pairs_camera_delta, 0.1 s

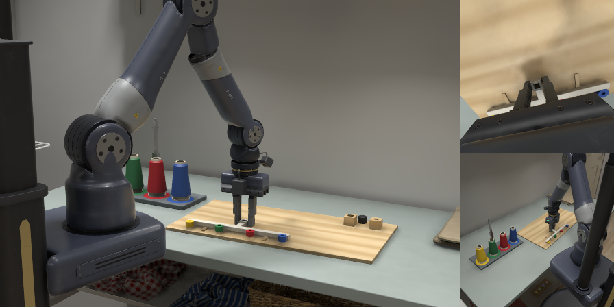R 36 166 1649, 0 98 21, 90 9 -42, 25. Camera 544, 0 -98 -21

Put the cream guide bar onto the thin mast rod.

position x=+0 y=+0 z=+0 grip=-25
